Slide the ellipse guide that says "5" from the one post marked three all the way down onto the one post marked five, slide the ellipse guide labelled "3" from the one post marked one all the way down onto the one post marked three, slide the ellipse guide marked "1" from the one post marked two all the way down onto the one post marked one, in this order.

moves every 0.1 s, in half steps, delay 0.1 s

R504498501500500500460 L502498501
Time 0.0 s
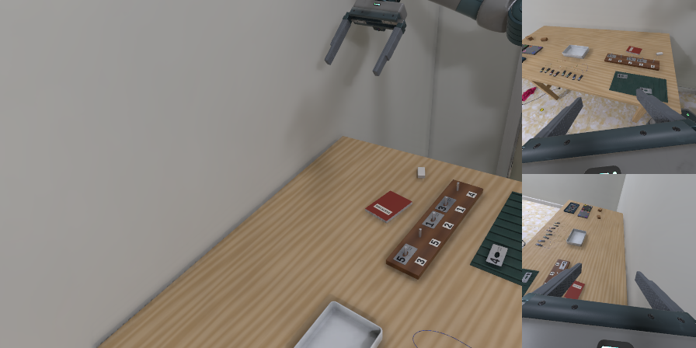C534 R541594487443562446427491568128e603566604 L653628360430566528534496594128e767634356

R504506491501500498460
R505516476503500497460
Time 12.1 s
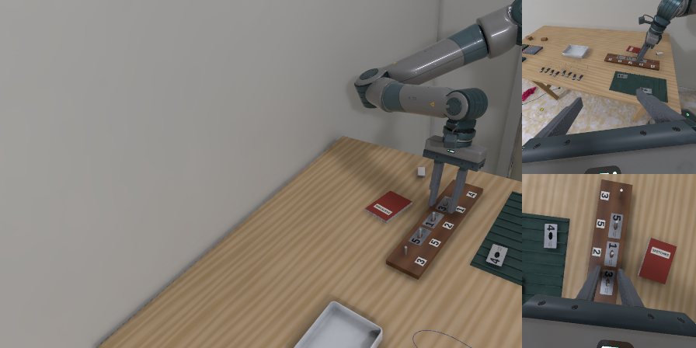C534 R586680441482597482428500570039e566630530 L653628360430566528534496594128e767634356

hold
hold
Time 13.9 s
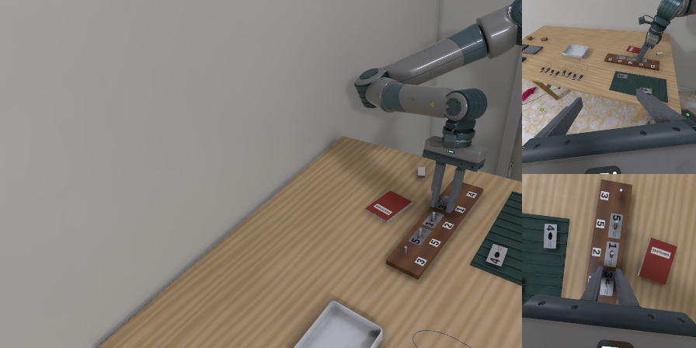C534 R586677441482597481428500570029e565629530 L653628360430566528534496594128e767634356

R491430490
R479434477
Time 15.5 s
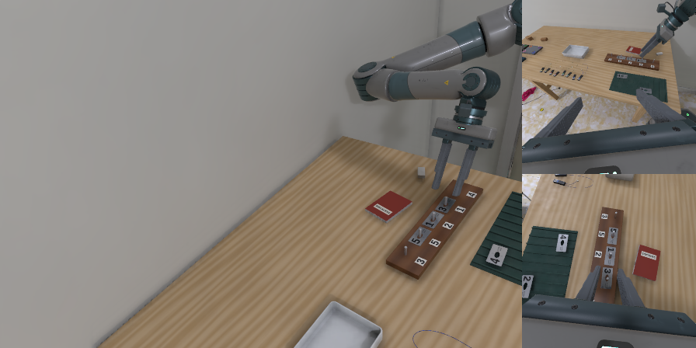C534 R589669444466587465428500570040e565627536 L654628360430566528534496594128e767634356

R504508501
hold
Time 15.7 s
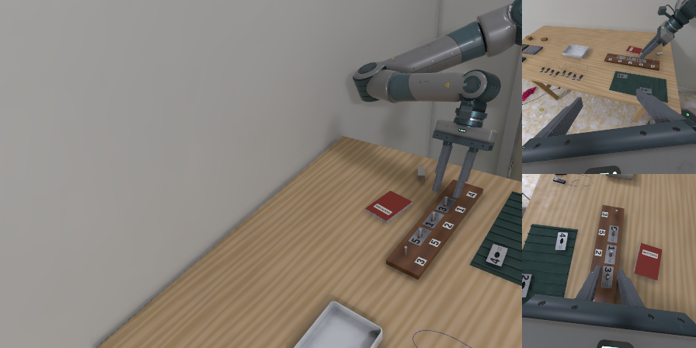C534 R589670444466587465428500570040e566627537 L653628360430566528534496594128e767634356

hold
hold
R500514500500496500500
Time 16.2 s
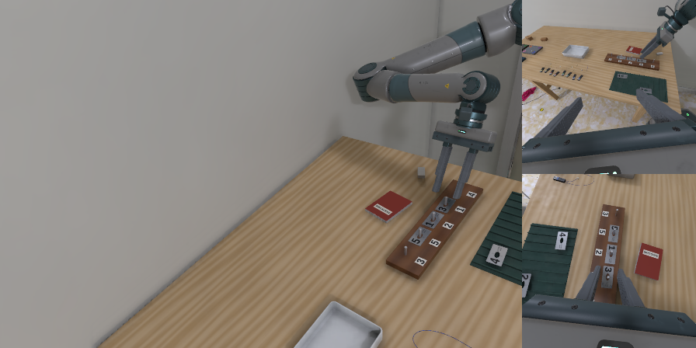C534 R589672444467588465427500568040e566628538 L653628360430566528534496594128e767634356

R500542500
R502534501
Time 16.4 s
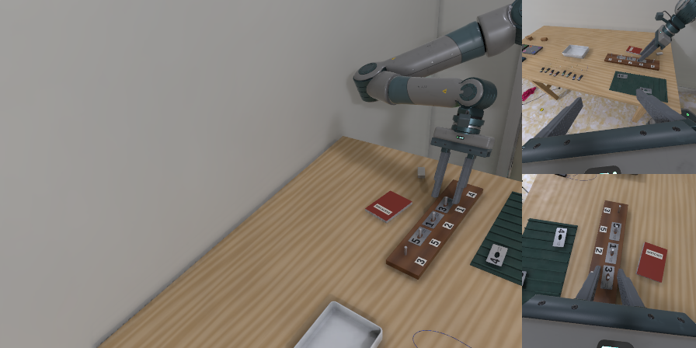C534 R589676444468588464426500567040e567629540 L653628360430566528534496594128e767634356

R502522501
R502510501
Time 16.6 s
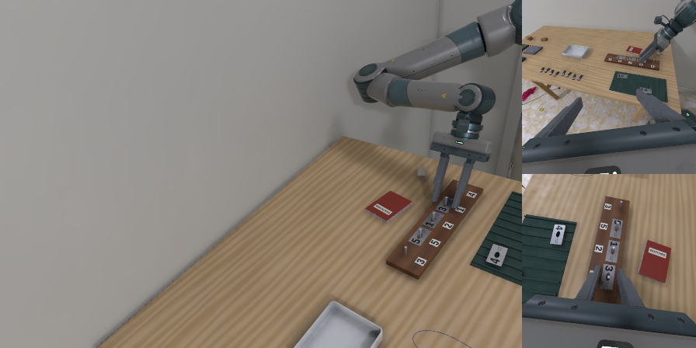C534 R589679444468587464426500567040e567630540 L653628360430566528534496594128e767634356

hold
hold
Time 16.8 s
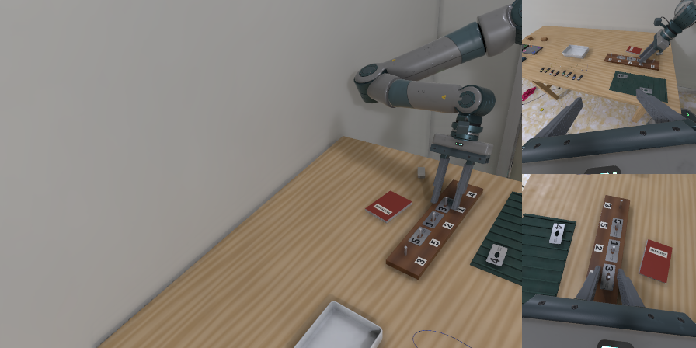C534 R589679444468587464426500567040e567630540 L654628360430566528534496594128e767634356

R502502501500500500488
hold
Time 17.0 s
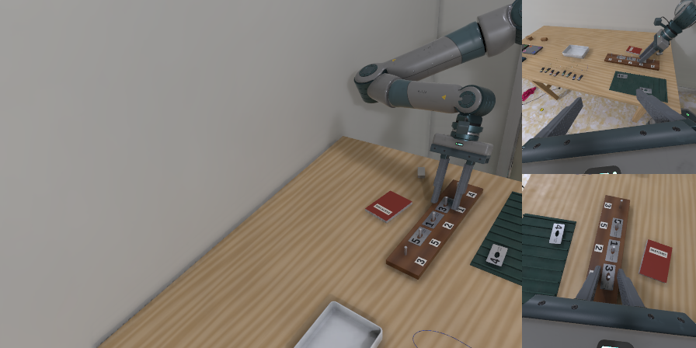C534 R589679444467587464426500567029e567630540 L654628360430566528534496594128e767634356

hold
R502502501500500500497
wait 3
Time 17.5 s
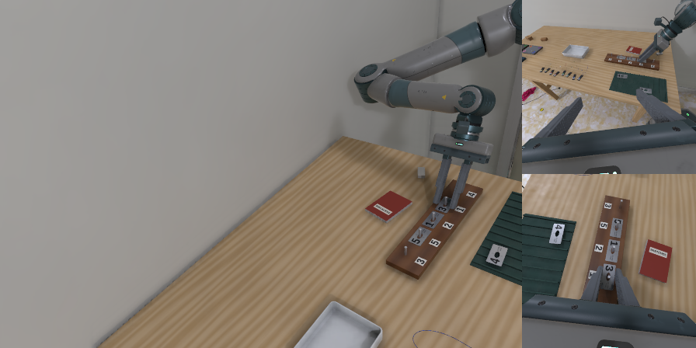C534 R589679444467587463426500567030e567630540 L654628360430566528534496594128e767634356

hold
R502492501
R502478501
R504456501
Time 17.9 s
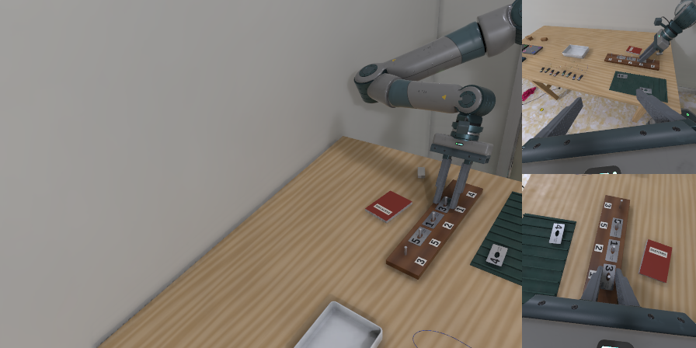C534 R589678444467587464426500567030e567630540 L653628360430566528534496594128e767634356

R503440503
R494430493
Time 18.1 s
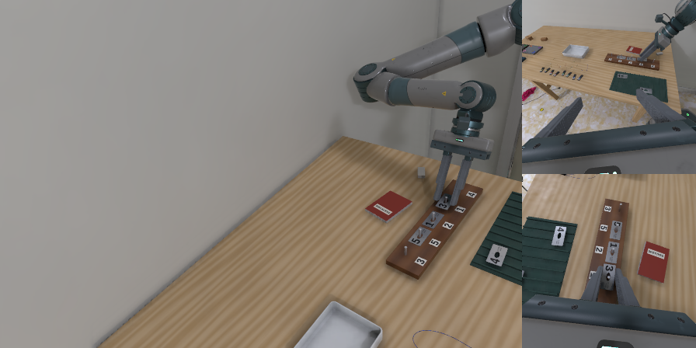C534 R589674444468587464426500567030e566628539 L653628360430566528534496594128e767634356

R480432479
R456452453500502500500
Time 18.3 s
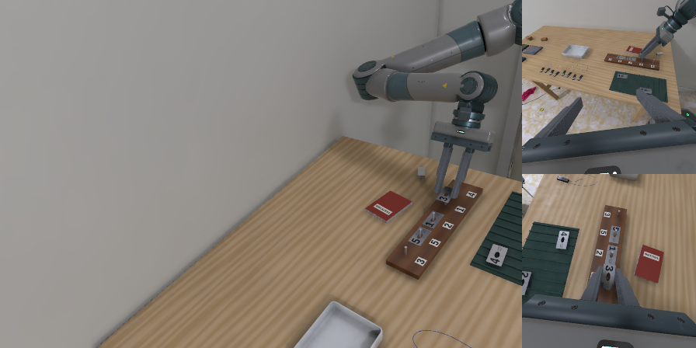C534 R588667443467587463426500567030e565625537 L654628360430566528534496594128e767634356

R436476432
R420492418500502500500
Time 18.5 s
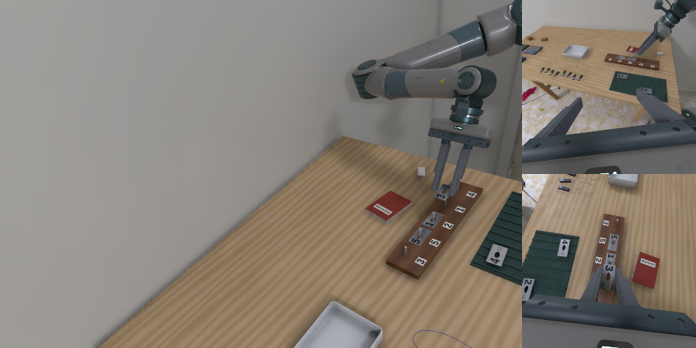C534 R583665437467587464426500567030e564625534 L654628360430566528534496594128e767634356

R417496415500502500500
R415496414
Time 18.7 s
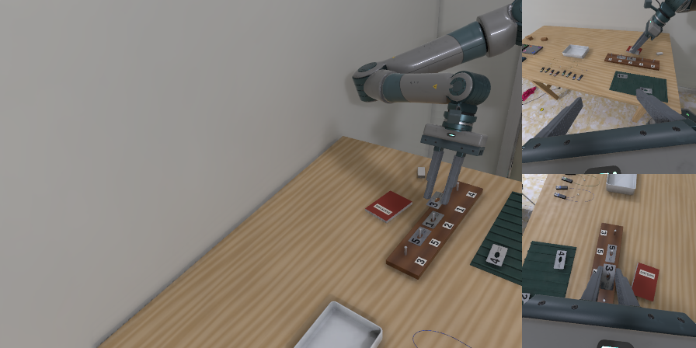C534 R575665429468588465426500568030e564625529 L653628360430566528534496594128e767634356

R415496414499504502500
R415498414
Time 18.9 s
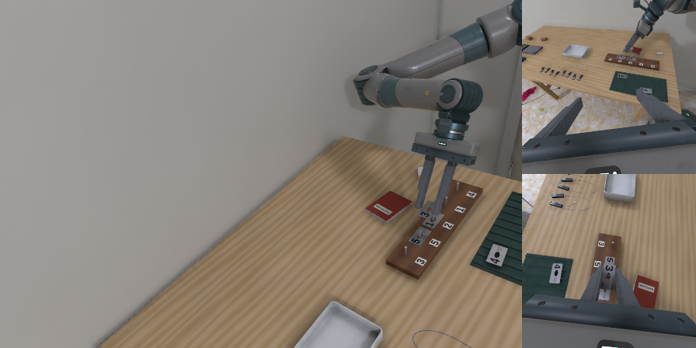C534 R567665422468588465427500568030e564626524 L653628360430566528534496594128e767634356

R419500415
R431510428497502501500
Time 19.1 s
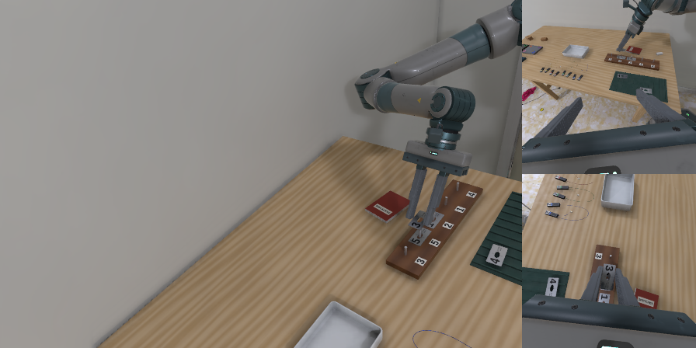C534 R560665414467588466427500569030e564626518 L653628360430566528534496594128e767634356

R446522445
R469532469
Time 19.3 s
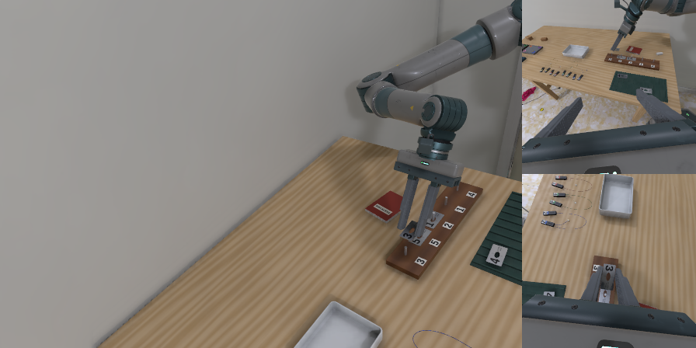C534 R555666409467588465428500569030e565627514 L653628360430566528534496594128e767634356

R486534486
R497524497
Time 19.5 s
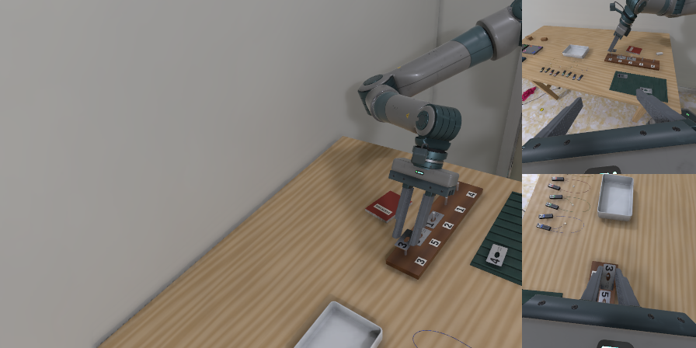C534 R553670407467588465428501569030e565628513 L653628360430566528534496594128e767634356

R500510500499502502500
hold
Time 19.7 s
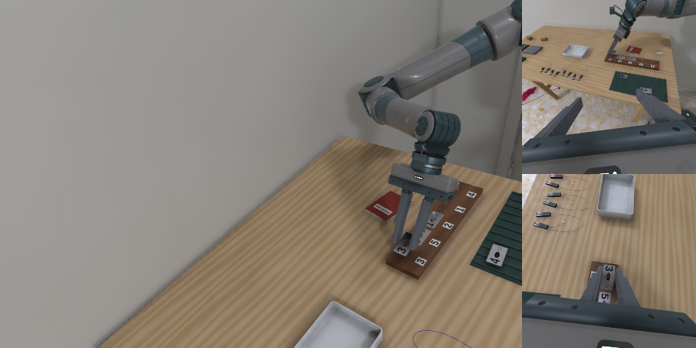C534 R553671407467588465428500570030e566629513 L653628360430566528534496594128e767634356

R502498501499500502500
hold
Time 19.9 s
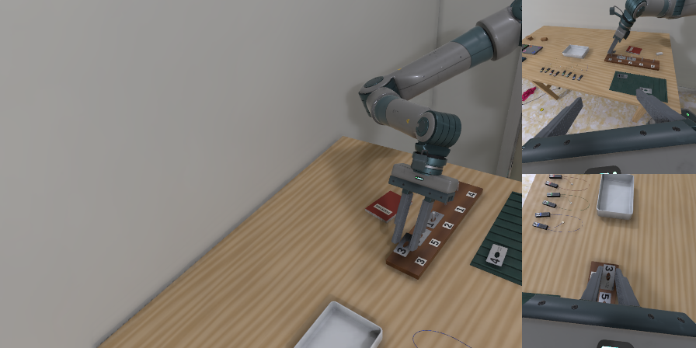C534 R553671406466587465428500570030e566629513 L654628360430566528534496594128e767634356

hold
R502498501496500505500
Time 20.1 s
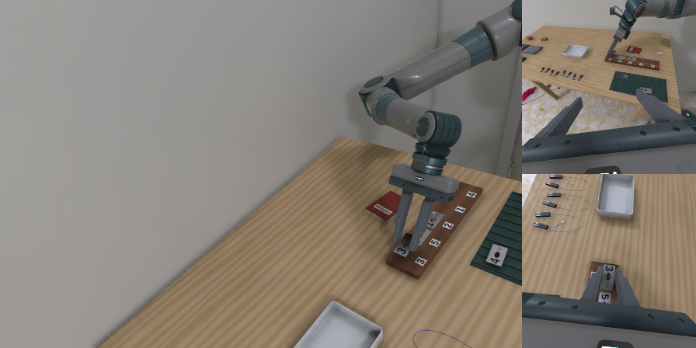C534 R553671407466587465428500570030e566629513 L654628360430566528534496594128e767634356

R502498501493500508500
R502498501487500512500
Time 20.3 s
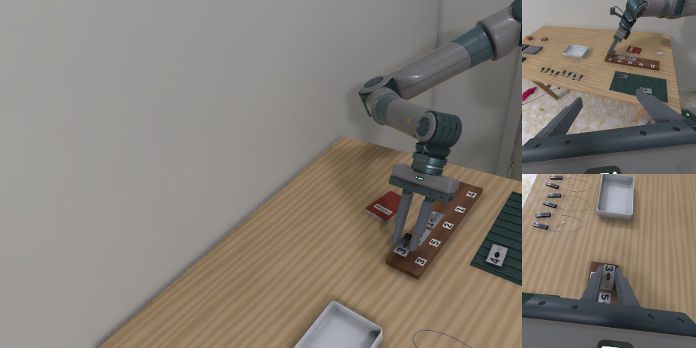C534 R553671406464586463428500570030e566629514 L653628360430566528534496594128e767634356

R501498503483500515500
R504500501483500515500
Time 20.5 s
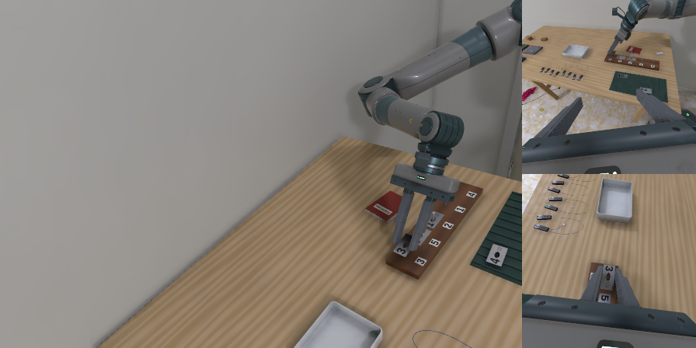C534 R553671406461583459428500570030e566630517 L653628360430566528534496594128e767634356

R504500501487500512500
R504510501493500508500
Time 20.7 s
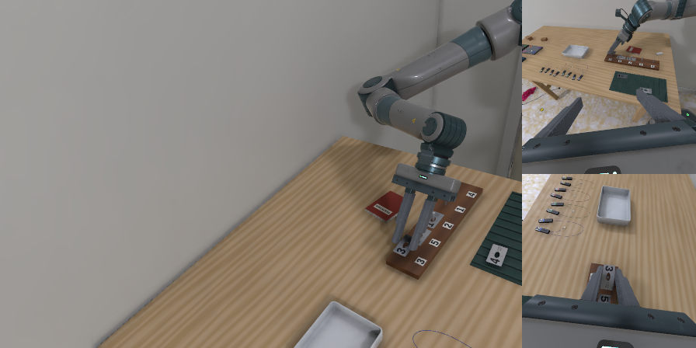C534 R553672407457579456428500570030e566632519 L653628360430566528534496594128e767634356

R502520501
R502530501
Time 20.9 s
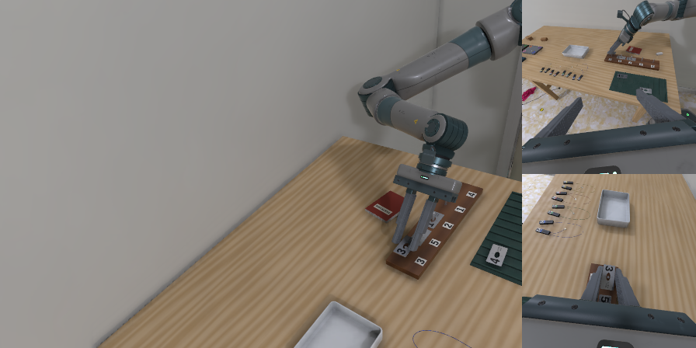C534 R553673407456578455428500570030e566632520 L654628360430566528534496594128e767634356

R502532501
R502526501
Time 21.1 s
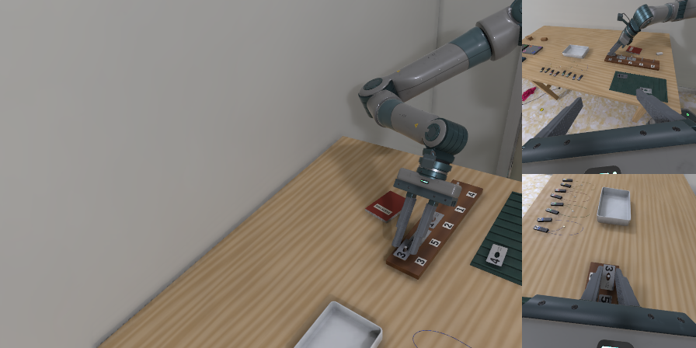C534 R553676407456578455428500570030e567634520 L653628360430566528534496594128e767634356

R502518501
R501510503
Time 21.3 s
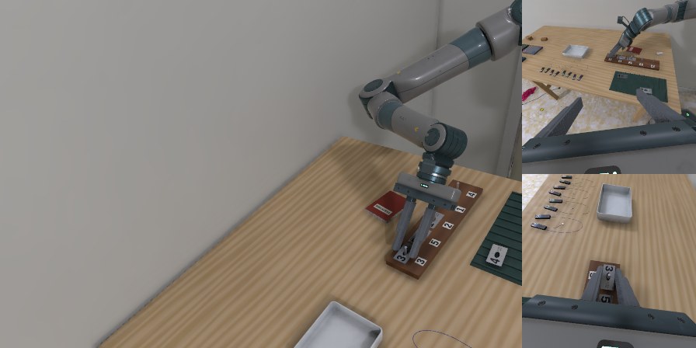C534 R553678407456578455428500570030e567635520 L653628360430566528534496594128e767634356

hold
hold
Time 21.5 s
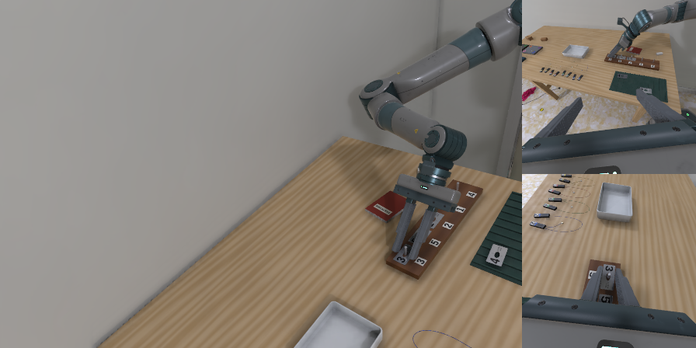C534 R553679407456578455428500570030e567635521 L654628360430566528534496594128e767634356

hold
R502500501500500500510
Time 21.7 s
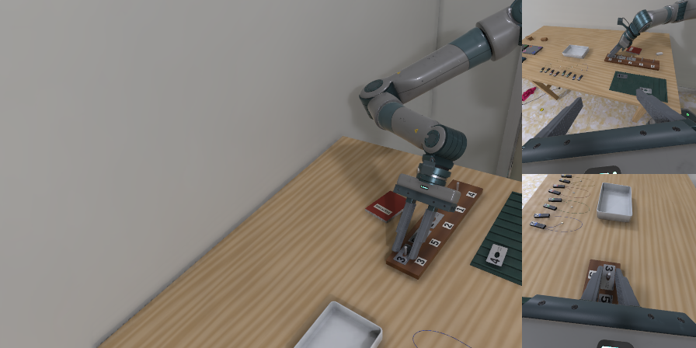C534 R553679407456578455428500570030e567635521 L654628360430566528534496594128e767634356

hold
hold
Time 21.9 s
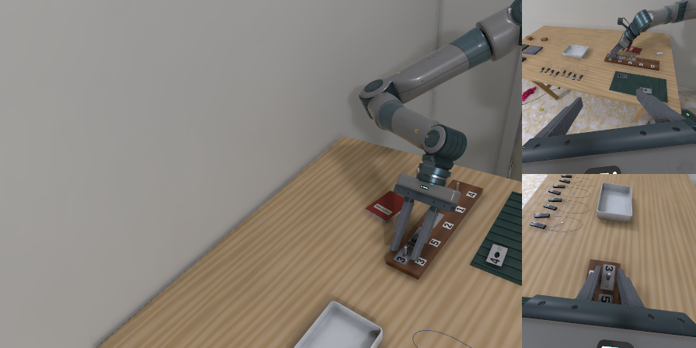C534 R553679407456577455428500570039e567635521 L654628360430566528534496594128e767634356

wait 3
R502482501
R503462503
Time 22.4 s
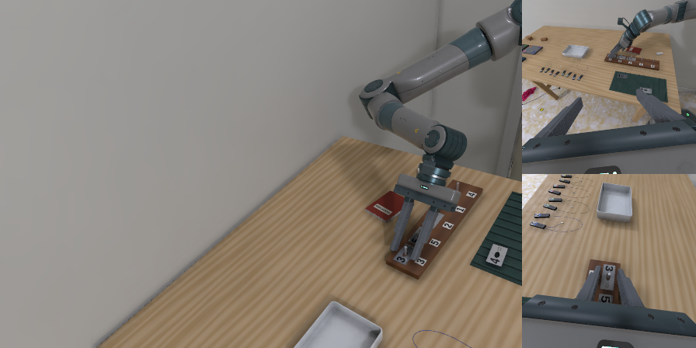C534 R553679407456578455428500570040e567635521 L653628360430566528534496594128e767634356

R510436508
R522426521501500498500
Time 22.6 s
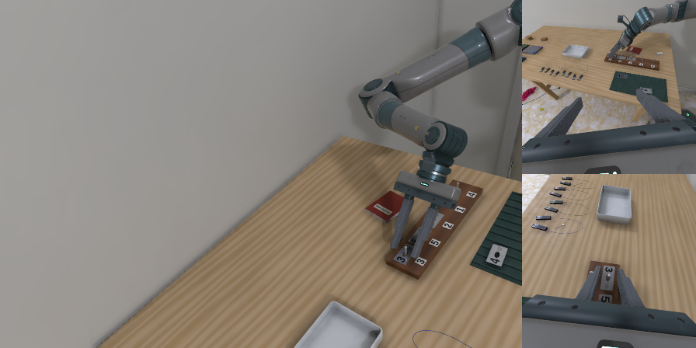C534 R553674407456578455428500570040e566633521 L653628360430566528534496594128e767634356

R545438545507500494500
R566462568511500489500
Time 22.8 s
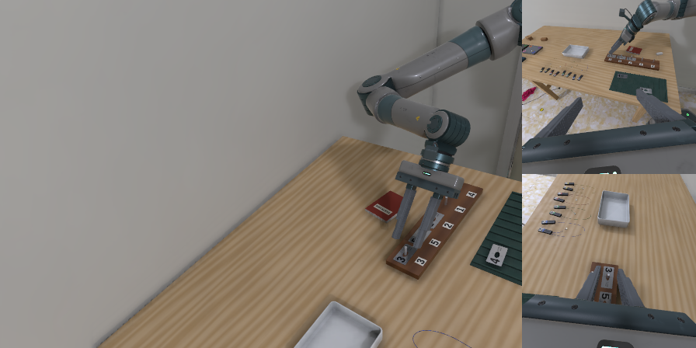C534 R556668410457578455428500570040e565630522 L653628360430566528534496594128e767634356

R583486585513500488500
R588496589514500486500
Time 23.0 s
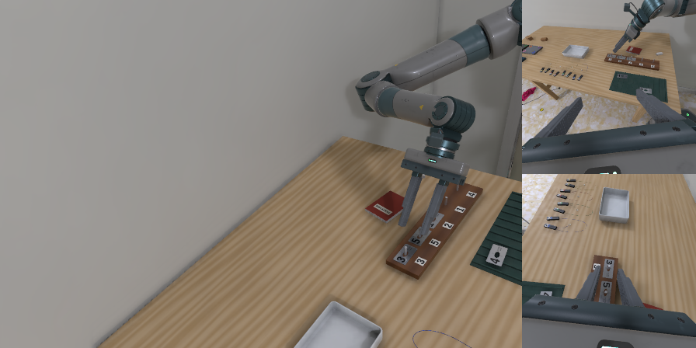C534 R563666417460581458428500570040e565628525 L653628360430566528534496594128e767634356

R583504585516500487500
R574510576513500488500
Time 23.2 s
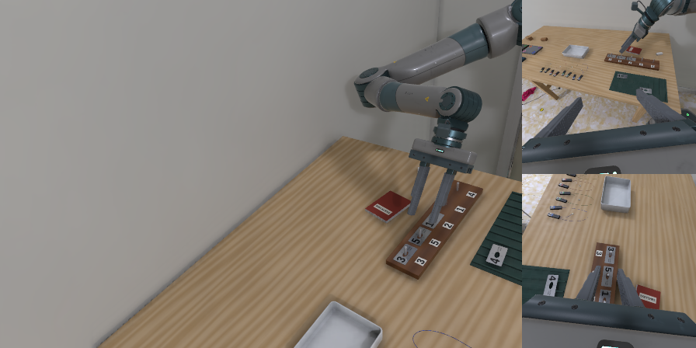C534 R570666425463585461428500570040e565627528 L654628360430566528534496594128e767634356

R553520552
R529526530506500496500
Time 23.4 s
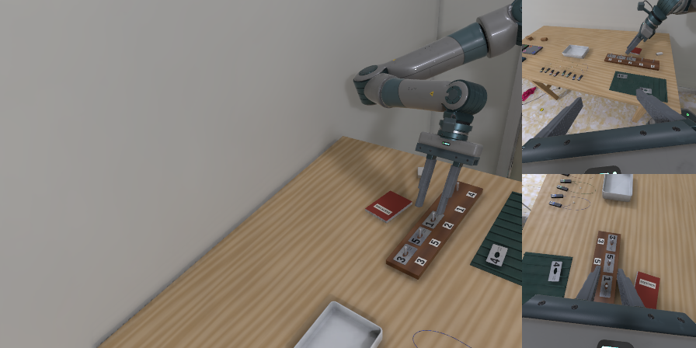C534 R576667430465587464428500569040e565626530 L654628360430566528534496594128e767634356

R513520511
R505510504
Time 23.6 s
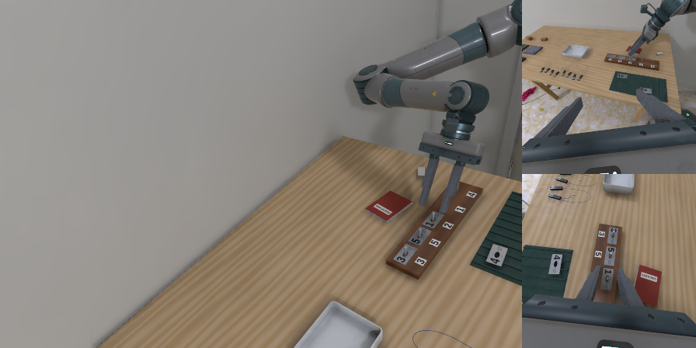C534 R577670431466587465428500570040e565627531 L653628360430566528534496594128e767634356

hold
hold
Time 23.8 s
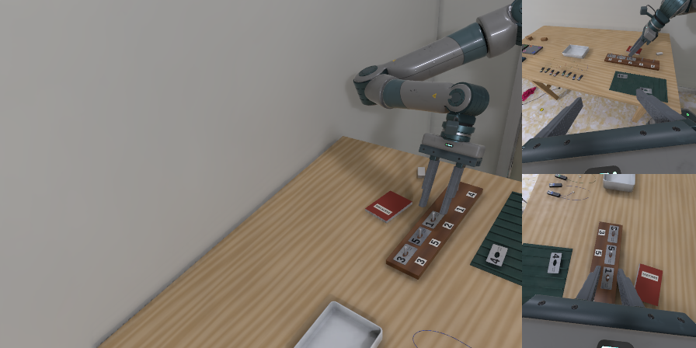C534 R577670431466587465428500570040e565627531 L653628360430566528534496594128e767634356

hold
R502514501
R504528501
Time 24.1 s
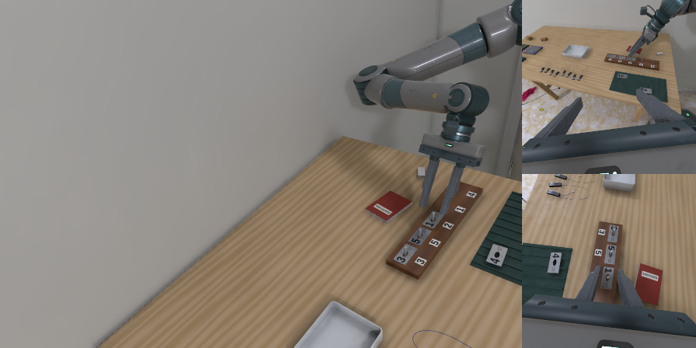C534 R577671432466587465428500570040e565627531 L653628360430566528534496594128e767634356

R504542501
R503542503
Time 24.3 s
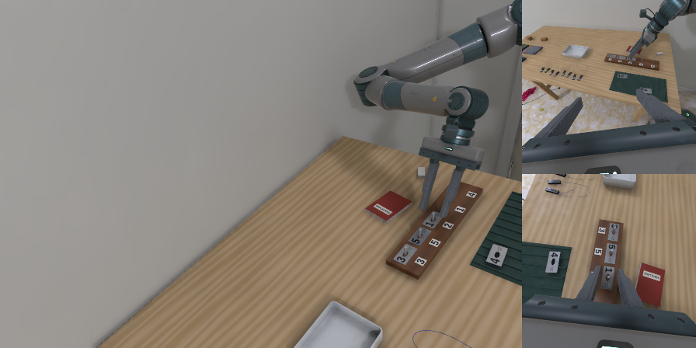C534 R577674432466587465428500569040e566629531 L653628360430566528534496594128e767634356

R501534503e509524505
R501524503
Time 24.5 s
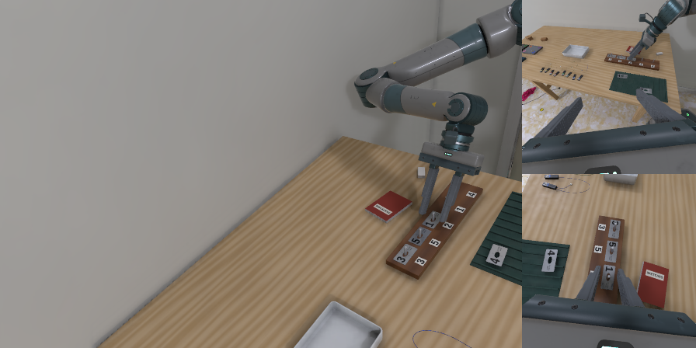C534 R577678432466588465428500569040e566631532 L653628360430566528534496594128e767634356

hold
hold
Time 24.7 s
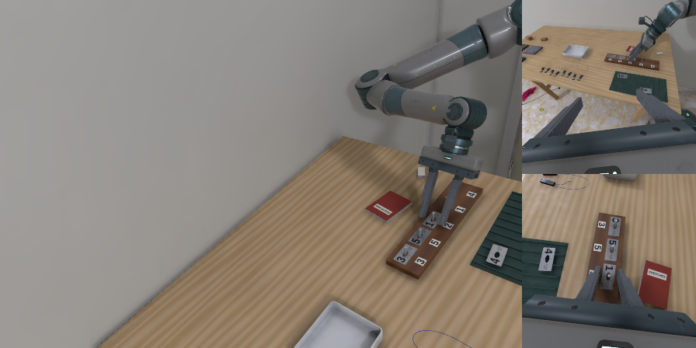C534 R577679432466587465428500570040e567632533 L654628360430566528534496594128e767634356

R502502501
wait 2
R502502501500500500489
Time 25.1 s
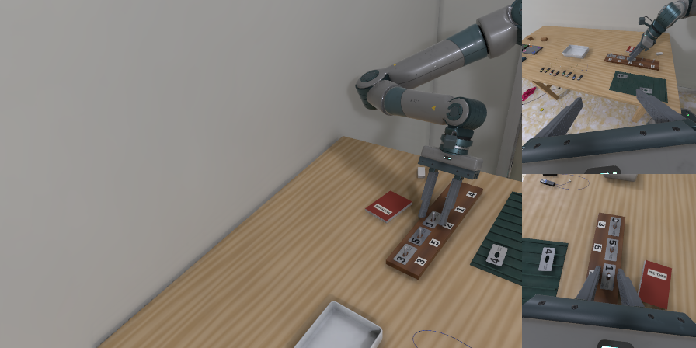C534 R577679432466587465428500570039e567632533 L654628360430566528534496594128e767634356

hold
hold
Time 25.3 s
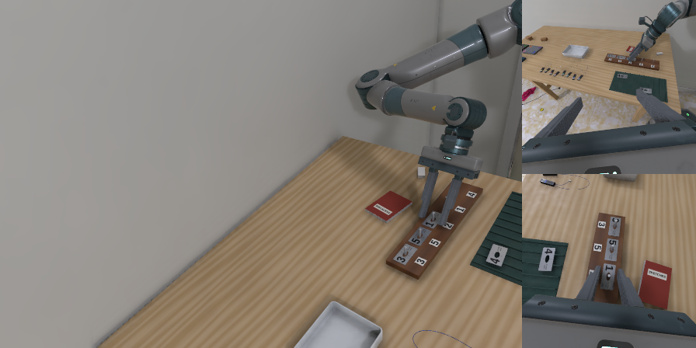C534 R577679432466587465428500570030e567632533 L654628360430566528534496594128e767634356

R502502501500500500497
hold
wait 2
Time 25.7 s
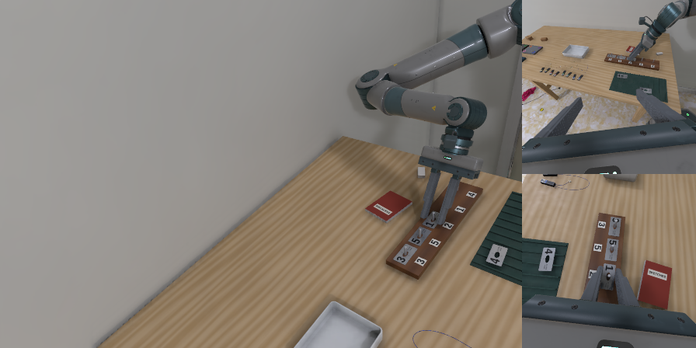C534 R577679432466587465428500570030e567632533 L654628360430566528534496594128e767634356

hold
R502492501
R502478501
R502456501
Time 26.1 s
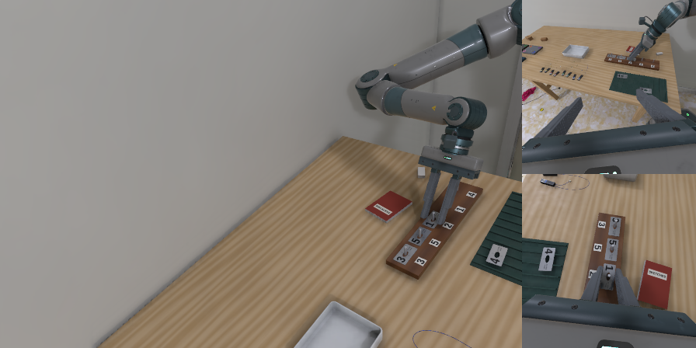C534 R577678432466587465428500570030e567632532 L653628360430566528534496594128e767634356

R503440503
R511434511
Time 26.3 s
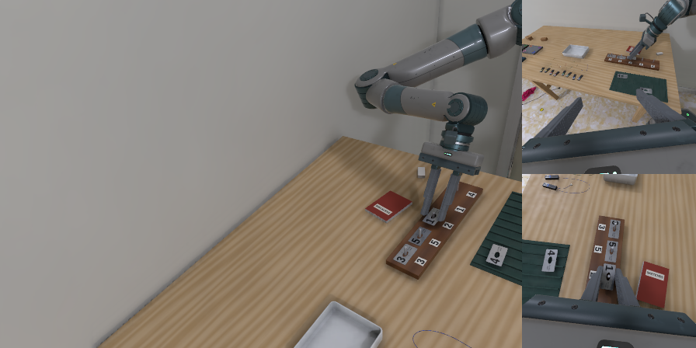C534 R577674432466587465428500570030e566630532 L653628360430566528534496594128e767634356

R522440521
R542458542
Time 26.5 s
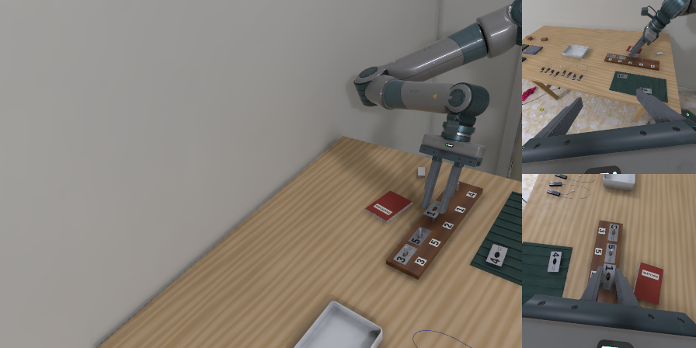C534 R578668433466587465428500570030e565627531 L653628360430566528534496594128e767634356

R555480558
R559506559
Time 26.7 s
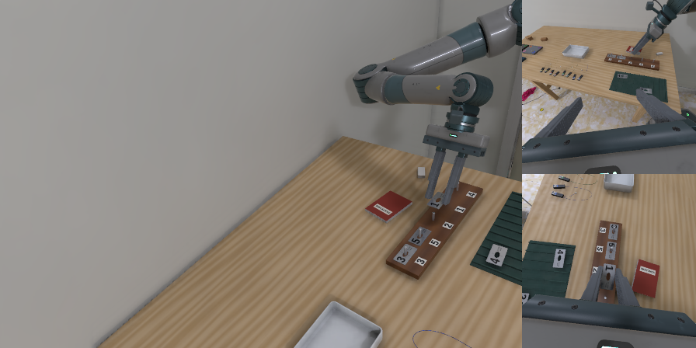C534 R583666438466587465428500570030e565626533 L653628360430566528534496594128e767634356

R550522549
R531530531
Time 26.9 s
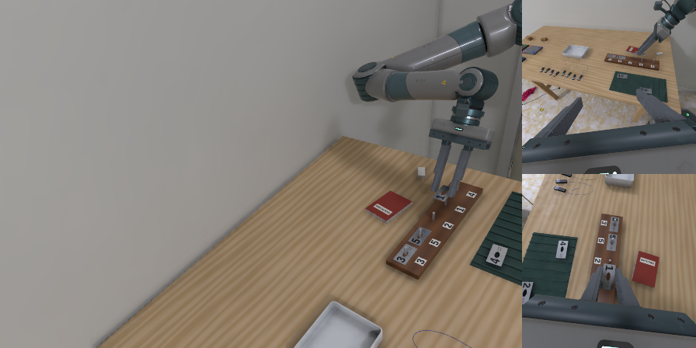C534 R587667442466587464428500570030e565627536 L654628360430566528534496594128e767634356

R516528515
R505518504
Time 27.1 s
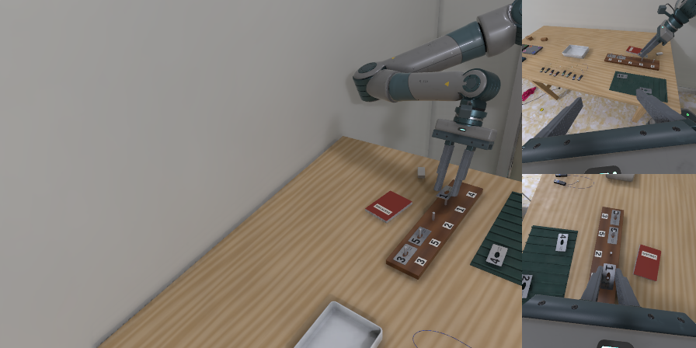C534 R589670444466587465428500570030e566628537 L654628360430566528534496594128e767634356

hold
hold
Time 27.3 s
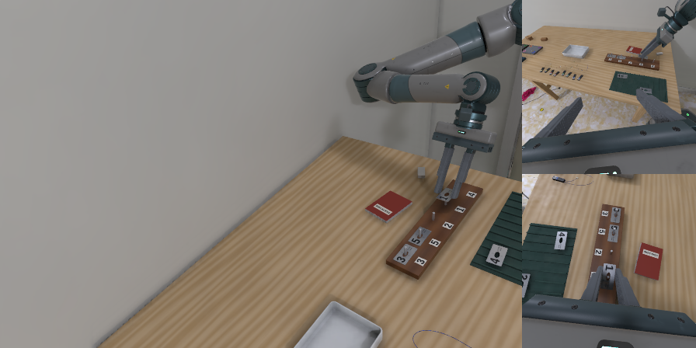C534 R589671444466587465428500570030e566628537 L653628360430566528534496594128e767634356

hold
R502502501
R501506503
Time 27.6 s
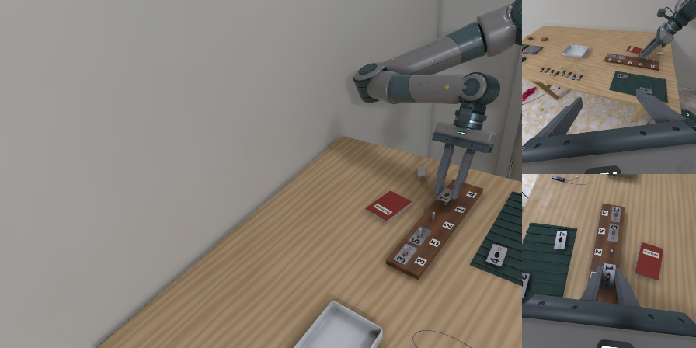C534 R589671444466587465428500570030e566628537 L653628360430566528534496594128e767634356

R501516503
R501522503
